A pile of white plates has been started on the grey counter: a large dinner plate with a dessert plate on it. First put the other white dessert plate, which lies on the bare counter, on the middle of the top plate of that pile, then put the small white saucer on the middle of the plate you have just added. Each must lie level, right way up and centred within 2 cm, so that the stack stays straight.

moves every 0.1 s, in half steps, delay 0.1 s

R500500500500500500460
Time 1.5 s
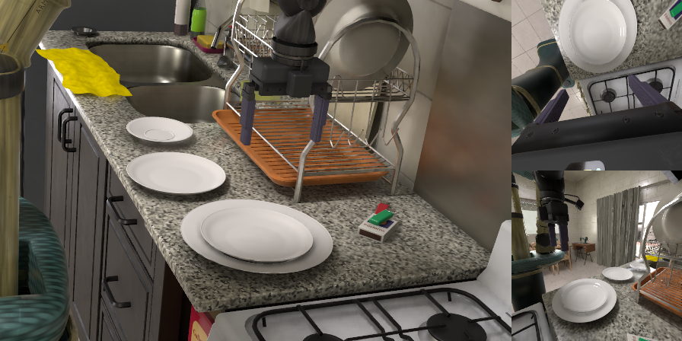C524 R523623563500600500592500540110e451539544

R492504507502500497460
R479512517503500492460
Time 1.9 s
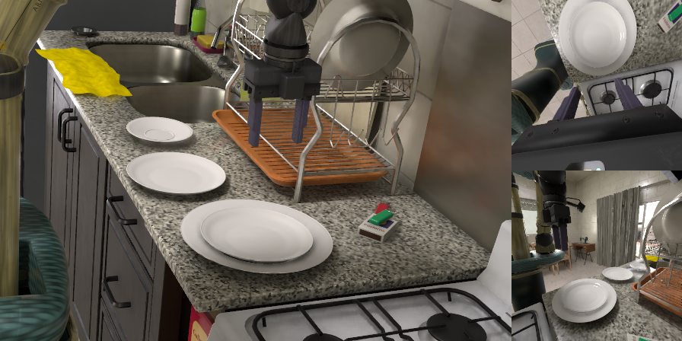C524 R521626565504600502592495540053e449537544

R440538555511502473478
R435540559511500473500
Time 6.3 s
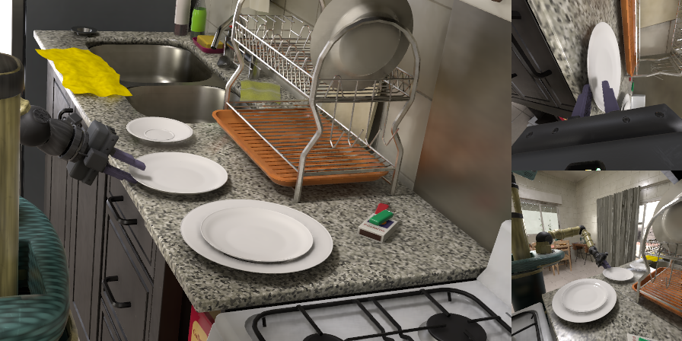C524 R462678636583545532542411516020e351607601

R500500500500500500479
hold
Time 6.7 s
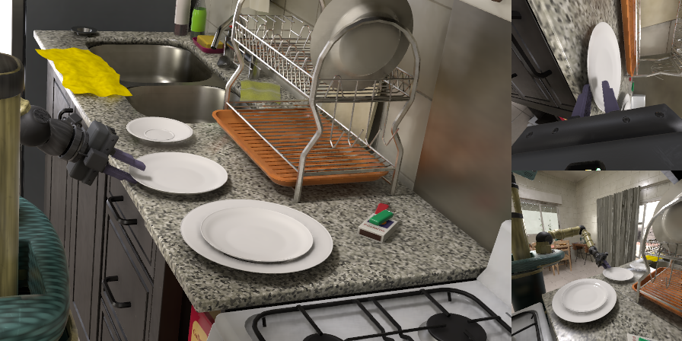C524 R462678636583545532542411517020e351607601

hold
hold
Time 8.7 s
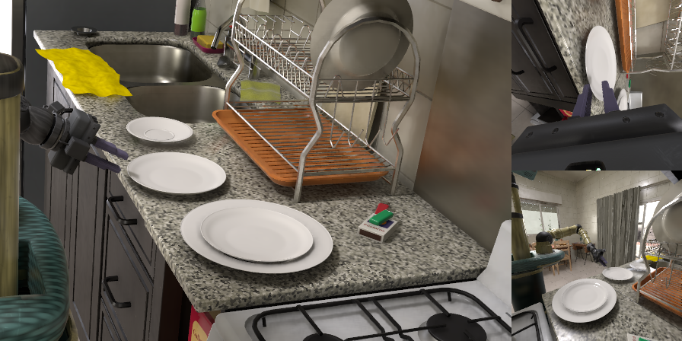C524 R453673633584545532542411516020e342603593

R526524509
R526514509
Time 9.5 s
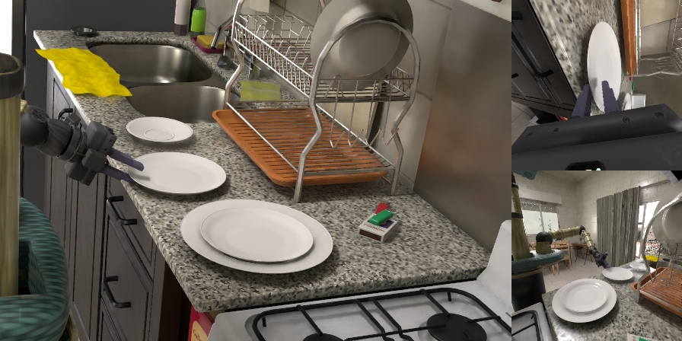C524 R461679636583545532542411516020e349608600

hold
hold
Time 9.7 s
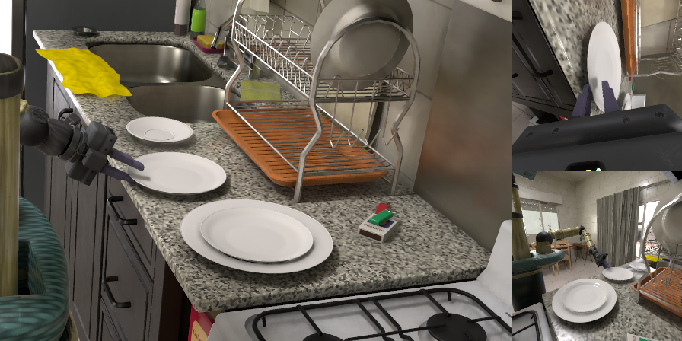C524 R461679636583545532542411516020e350607600

R502498501500500500480
hold
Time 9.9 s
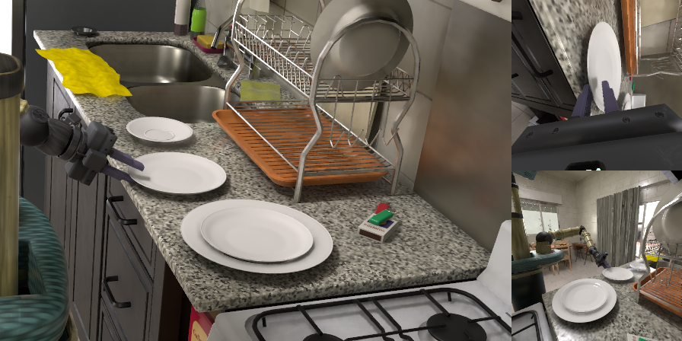C524 R461679636583545532542411516019e350607600

hold
R500498500501500498500
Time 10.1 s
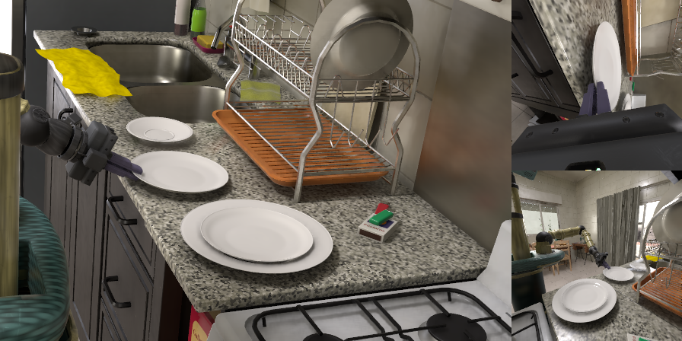C524 R461679636583546531543411517004e350607601

hold
hold
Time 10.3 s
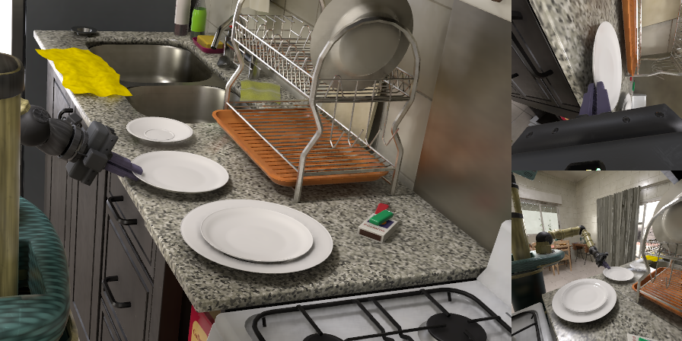C524 R461679636583546531543411516004e350607601

hold
hold
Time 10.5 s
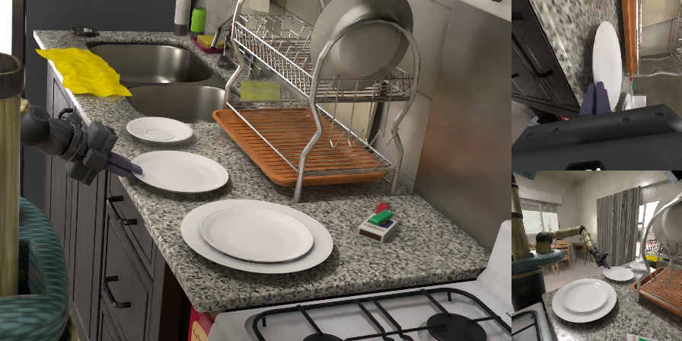C524 R461679636583546531543411516004e350607601

hold
hold
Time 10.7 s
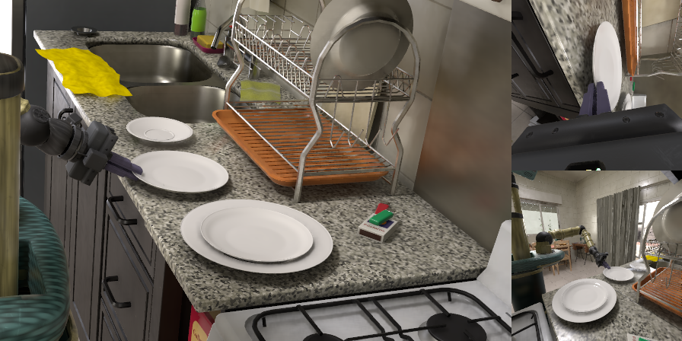C524 R461679636583546531543411516004e350607601

R500496497
hold
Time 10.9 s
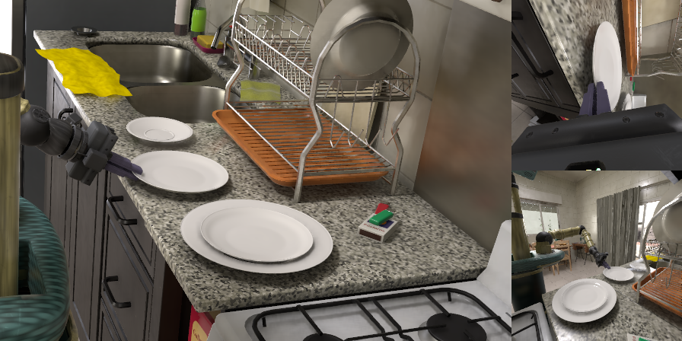C524 R461679636583546531543411516004e350607601

hold
R500496500
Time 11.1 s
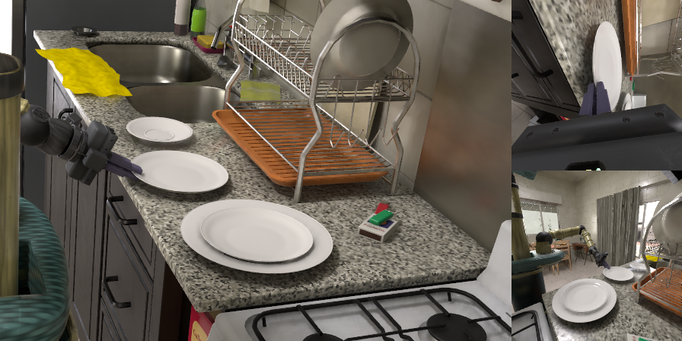C524 R461679636583546531543411516004e350607601

hold
hold
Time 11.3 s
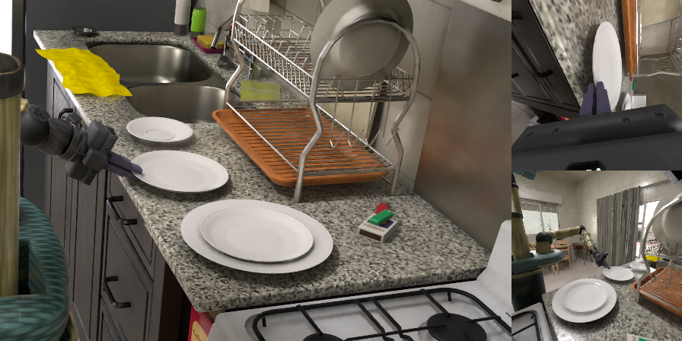C524 R461678636583546531543411516004e350607601

R500488497
R497476498
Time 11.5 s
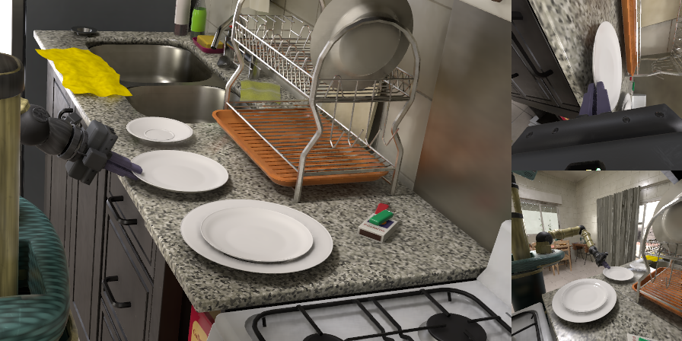C524 R461678636583546531543411516004e350606601

R495466496
R495458496
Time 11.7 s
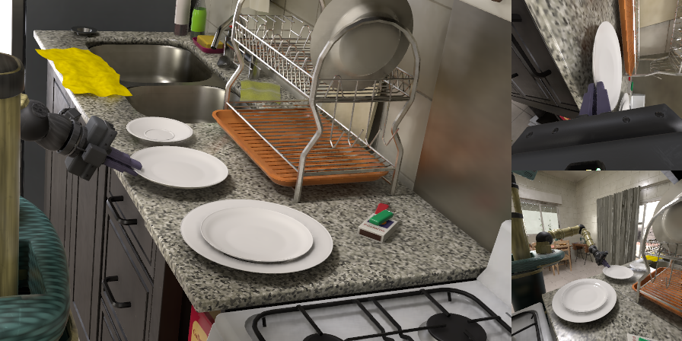C524 R460675636583546532543411516004e350604600

R495456496
R495458496
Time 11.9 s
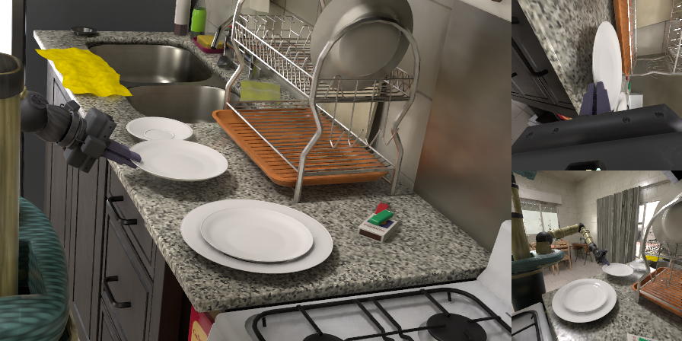C524 R460672636583546531543411516004e349601598

R495468496
R498478499
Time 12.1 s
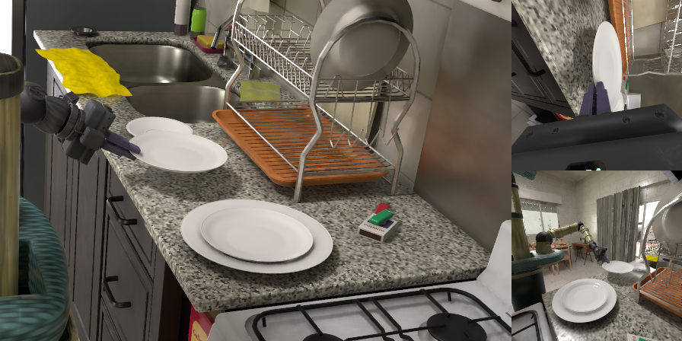C524 R459668635583546532543411516004e349597597

R500488500
hold
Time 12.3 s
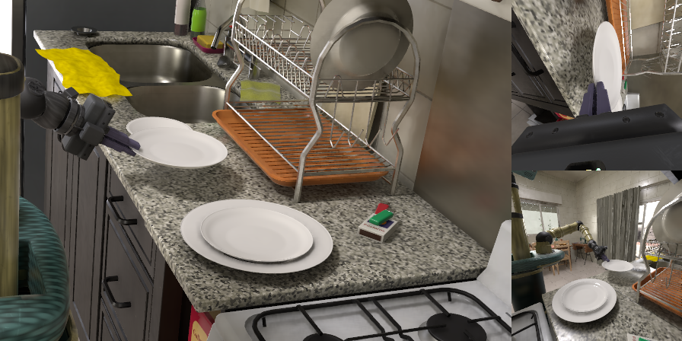C524 R459665635583546531543411516004e348595596

R498498499502500497500
hold
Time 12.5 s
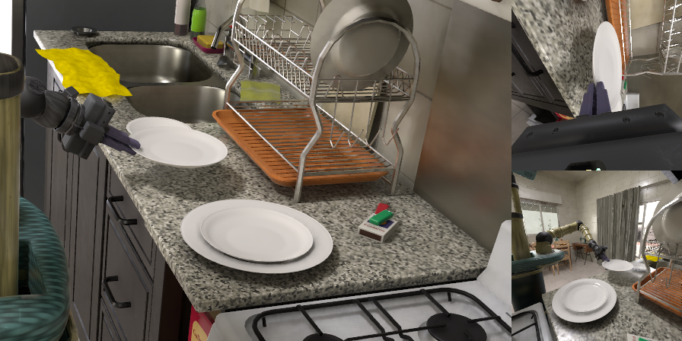C524 R459665635583546532543411516004e348595596

hold
R512494484500506497500
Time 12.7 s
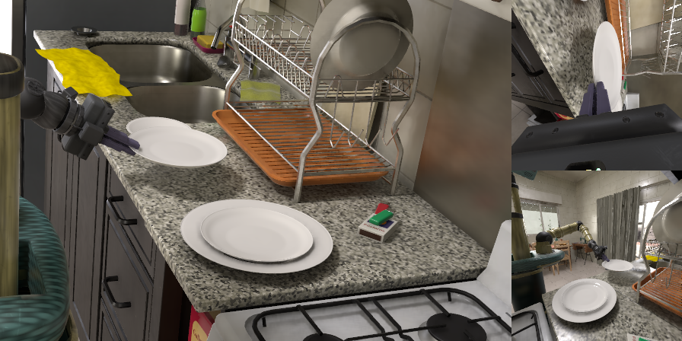C524 R459665635583545532542411516004e348596595

R528490466501512498500
R544486445501520498500
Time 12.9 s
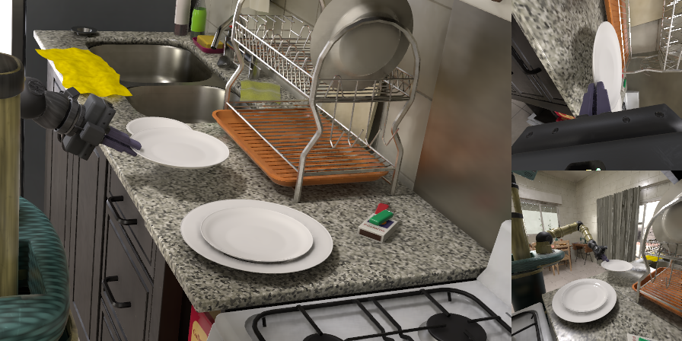C524 R461664633584545529543411515004e348596596

R556486430500528500500
R566488420500532500500
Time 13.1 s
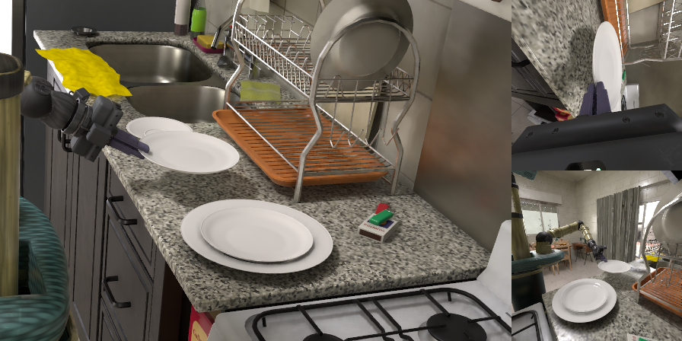C524 R466663626586546521544411511004e350595597

R571490416502534501500
R575494414502534501500
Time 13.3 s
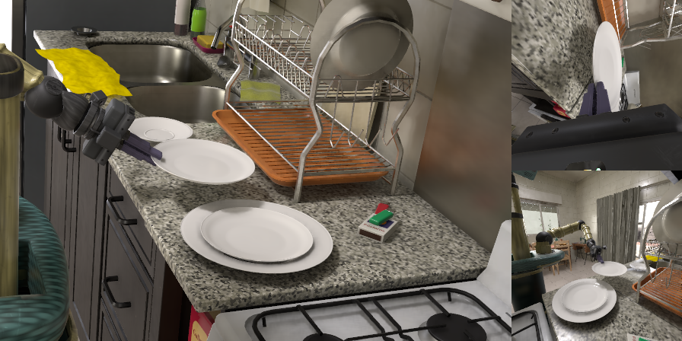C524 R474662618588547510546412505004e355594600

R576498417500532500500
R575502421498532499500
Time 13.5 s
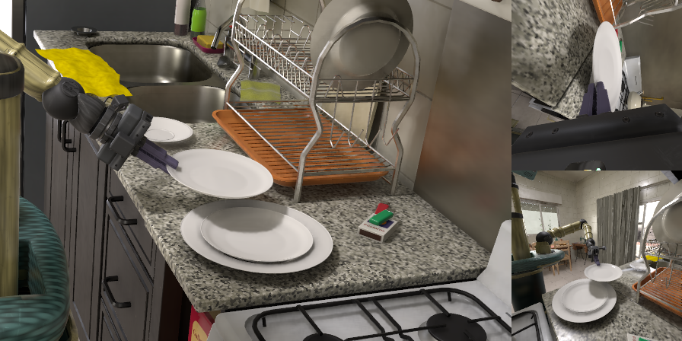C524 R482662608588548499548412499004e362593604

R572504424500532500500
R563504437500526500500
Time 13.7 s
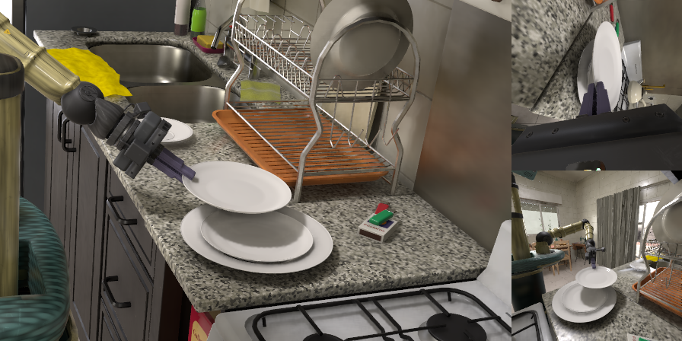C524 R491663600587549488548413493004e370594608

R552506449500520500500
R535504464500514497500
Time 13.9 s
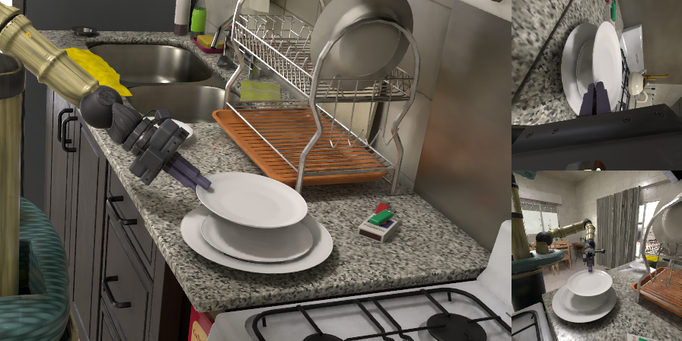C524 R497663593584550480548413488004e379594612

R521502479500510497500
R510498490
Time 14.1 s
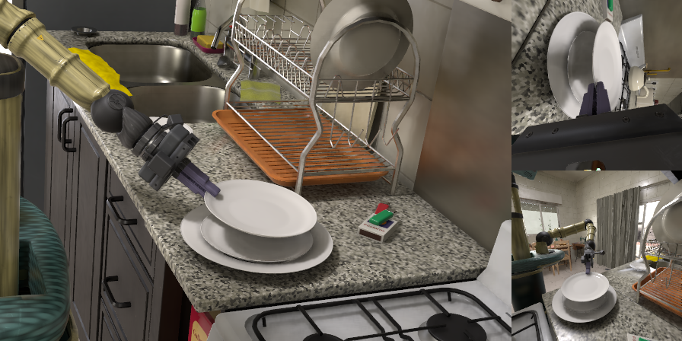C524 R501664590583550476548413486004e384595614

hold
R498498499
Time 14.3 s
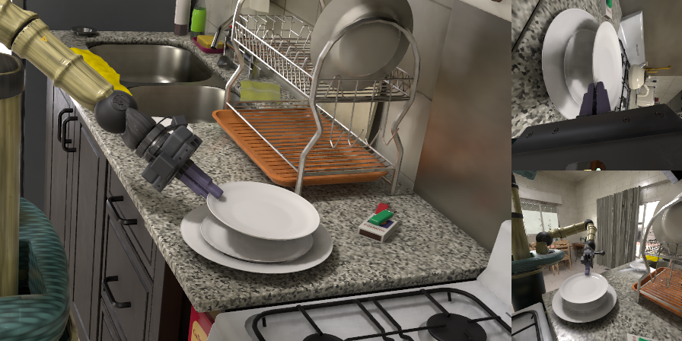C524 R502664589583550475547413485004e386596614

hold
hold
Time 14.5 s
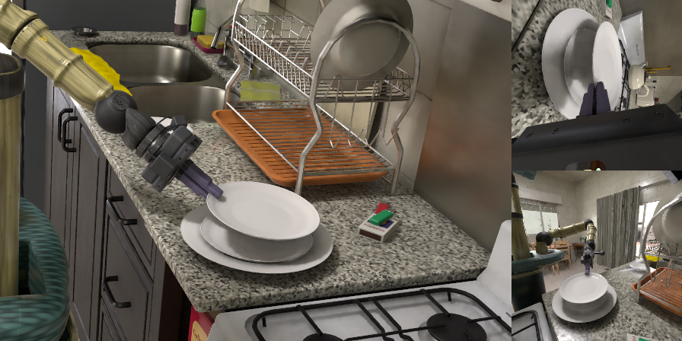C524 R502664589583550475547413485004e386595614

R500496500497500498500
R500506500
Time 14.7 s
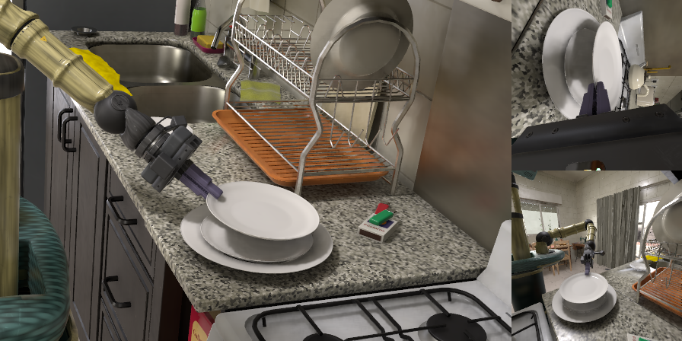C524 R501664589583550475548413485004e386596614

R498522503
R496530502
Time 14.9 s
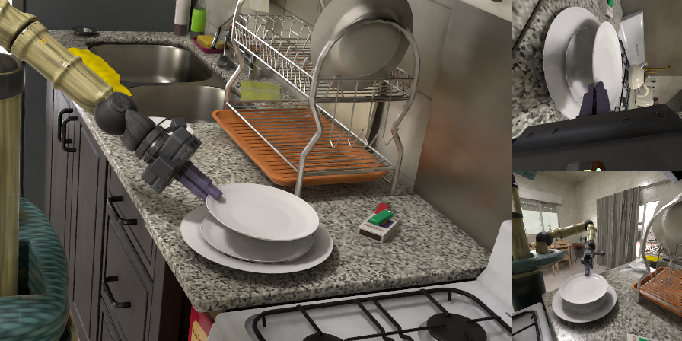C524 R501666589583549474547413486004e385597615

R497528500
R500522500
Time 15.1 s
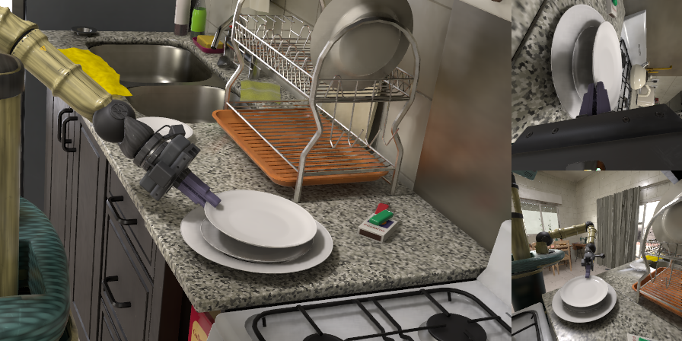C524 R501669589583549474547413486004e385600615

R500516500
R500508500
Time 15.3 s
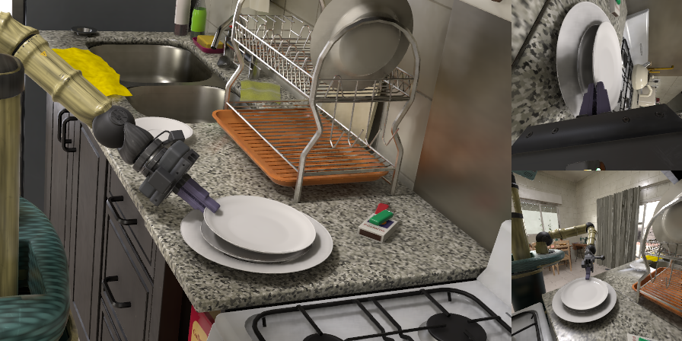C524 R501672589583549474547413486004e386602616

hold
hold
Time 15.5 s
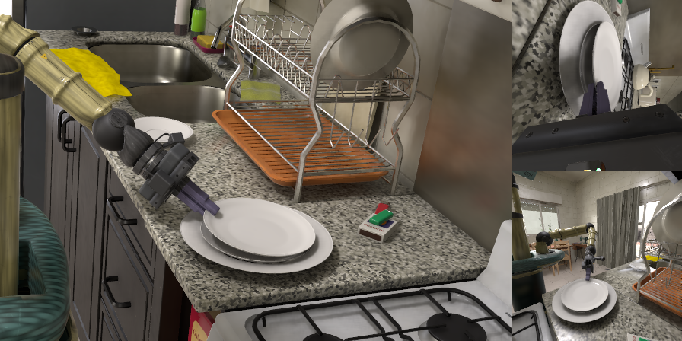C524 R501673590583549474547413486004e386603616

hold
R500500500500500500510
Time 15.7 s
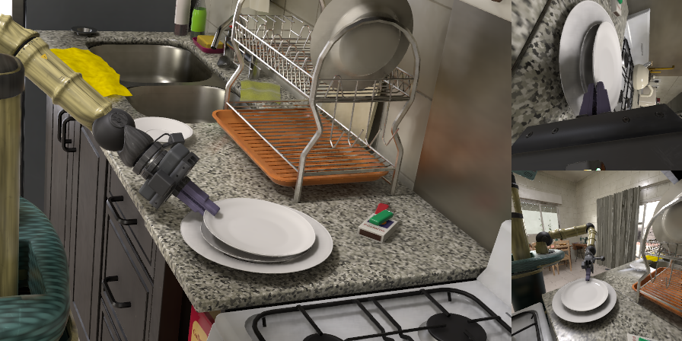C524 R501673590583549474548413486004e386603616

hold
hold
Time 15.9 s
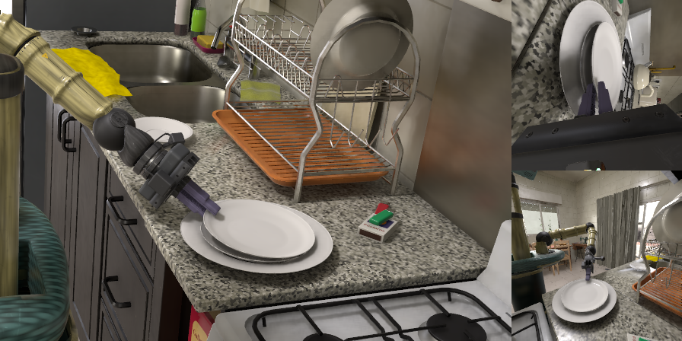C524 R501673590583550475548414486014e386603616

R498498499
R498498499502500507500
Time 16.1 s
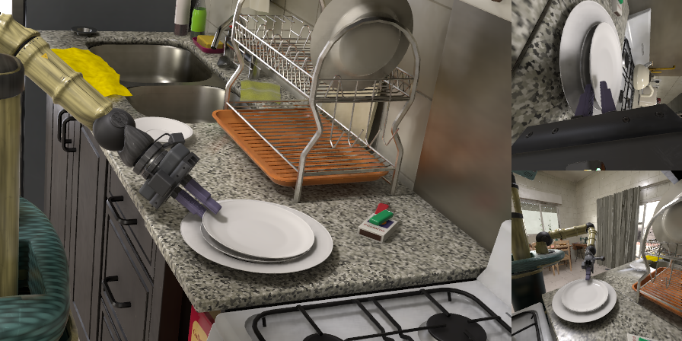C524 R501673590583550475548413486014e386603616

R500498497505500519500
R500498497508500529500
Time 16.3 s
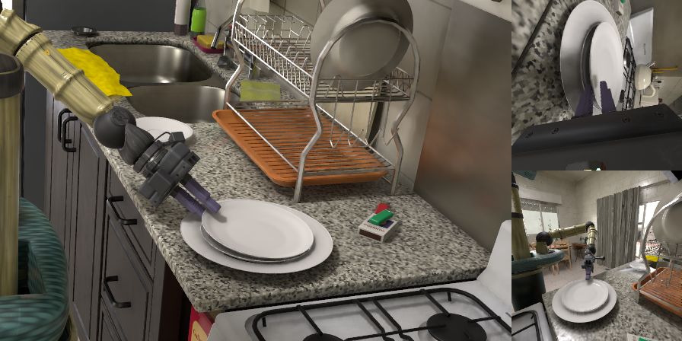C524 R501673590581554475551416485014e388600616

R497496500510500530500
R492494504508500526500
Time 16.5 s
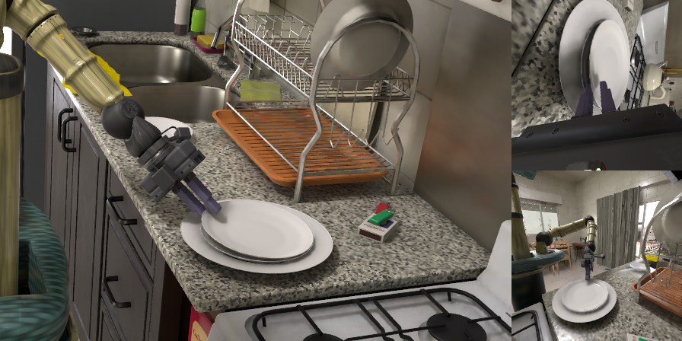C524 R501673589576561476558421483014e395589614

R486490505505500516500
R481488505504500508500
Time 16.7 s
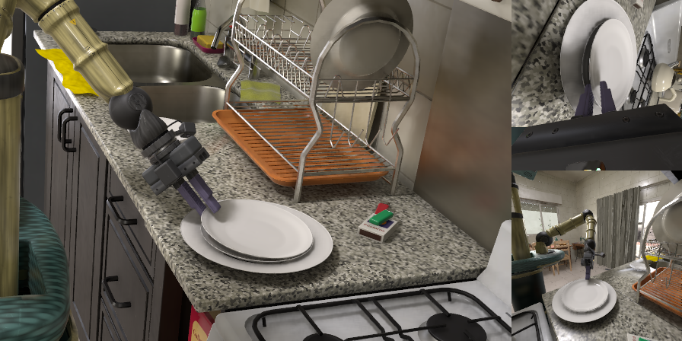C524 R499672590568570479567429480014e402579610

R475486506
R475482506
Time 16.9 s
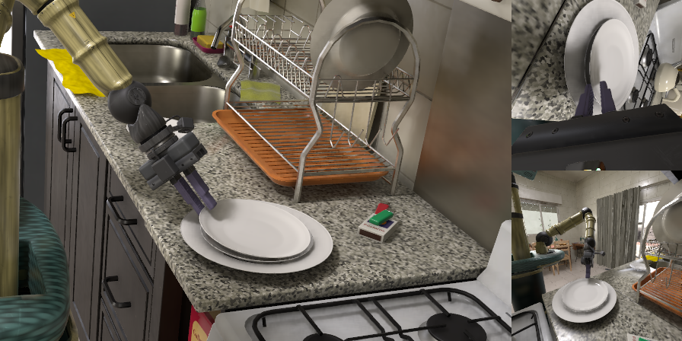C524 R498671590567571480569430480014e402575608

R477478507
R481476505
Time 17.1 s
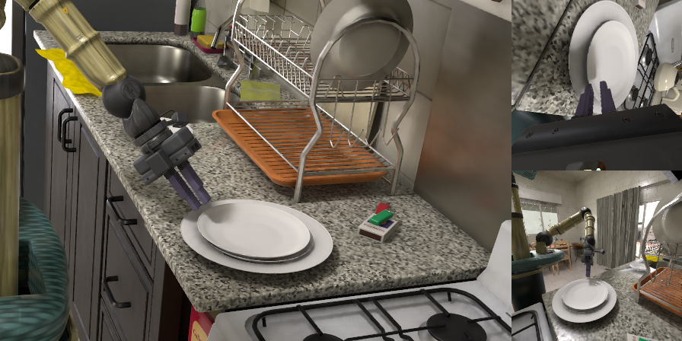C524 R494668591567572480569430480014e398574607

R485478504
R490486503499500502500
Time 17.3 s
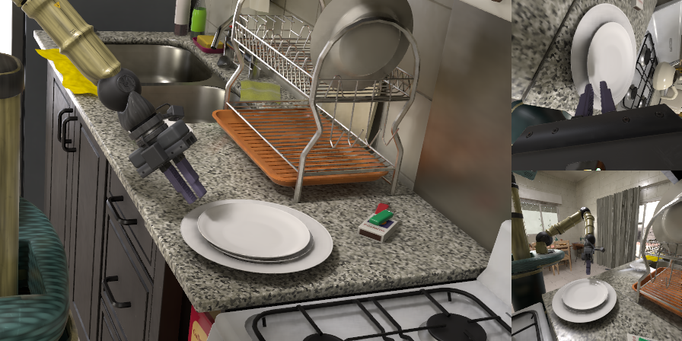C524 R492666592567572480569430480014e395573606

R496494502
R500498500
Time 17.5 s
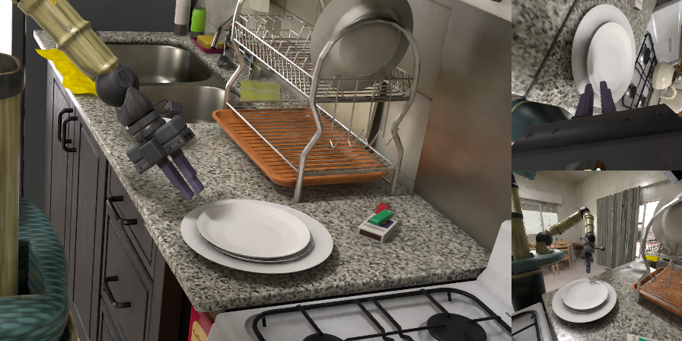C524 R491665592566572480569431480014e393572605

hold
hold
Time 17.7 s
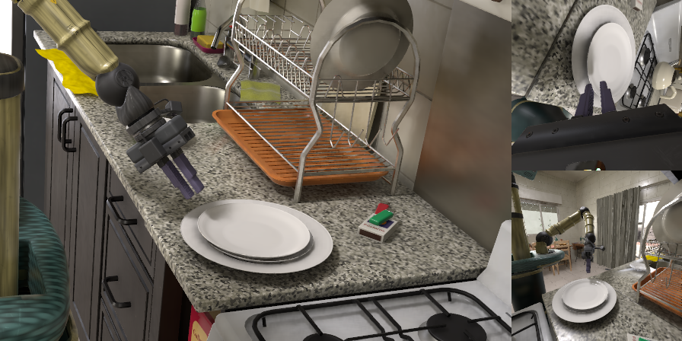C524 R491665592566572480569431480014e393572605

hold
hold
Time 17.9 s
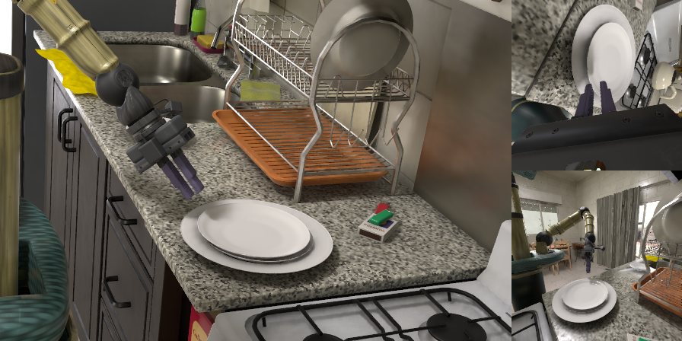C524 R491665592566572480569430480014e393572605

R502500501
hold
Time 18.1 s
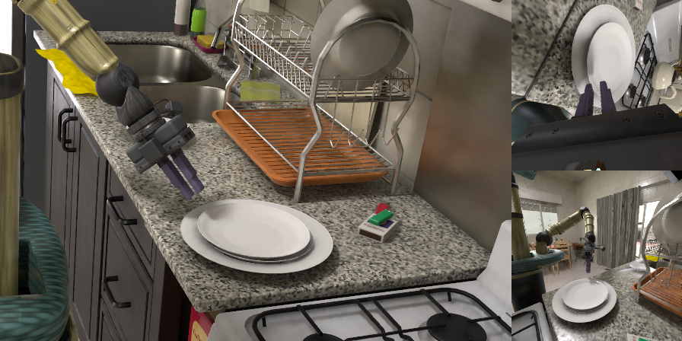C524 R492665592566572479569430480014e393572605

R500502500
hold
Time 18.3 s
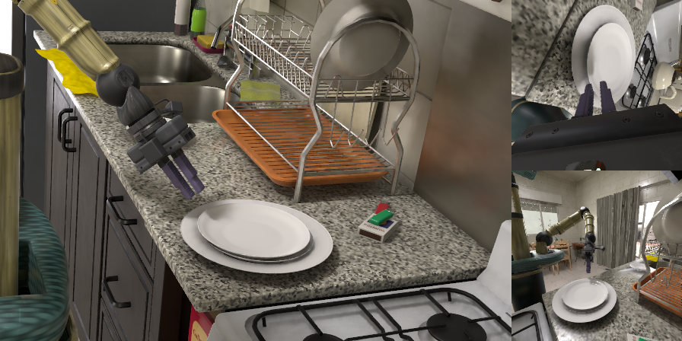C524 R492665593566572479569430480014e393572605

hold
R489498517500498497506
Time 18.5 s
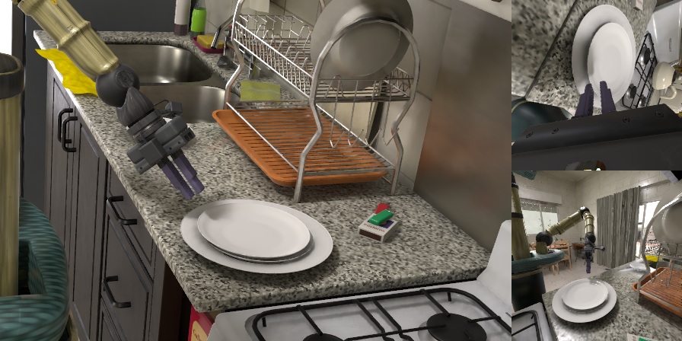C524 R492665592566572479569430480014e393572605

R475496539501494496500
R460494563500490493500e426536502
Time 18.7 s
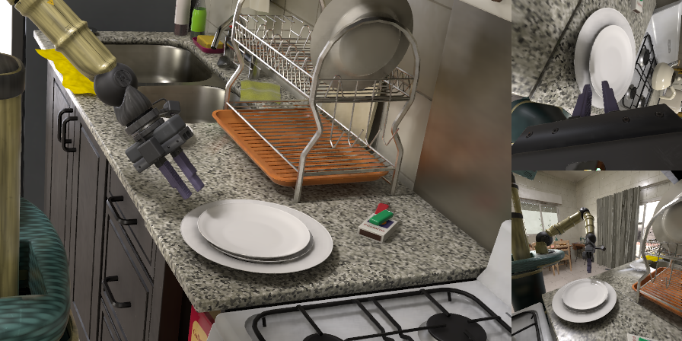C524 R490665595567571480568430481020e391573605

R451494578500488490500e409552501
R445496589500486490500e407558497
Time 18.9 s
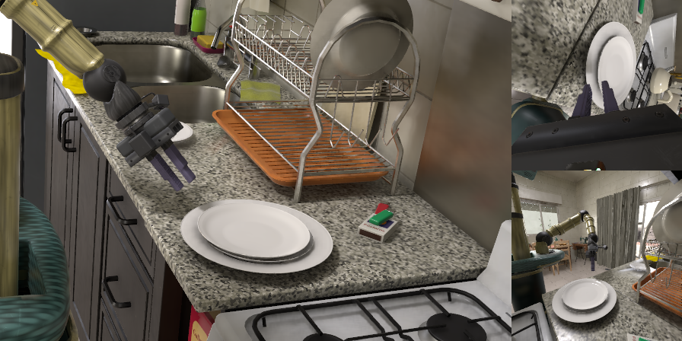C524 R485664603570569483567428484020e383576605

R444498593500486490500
R445500596500486490500
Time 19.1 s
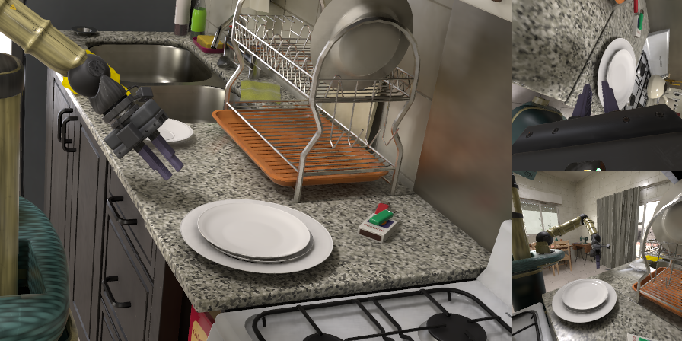C524 R479664613574566487565425487020e373582605

R446500597500486490500
R449502597500484490500
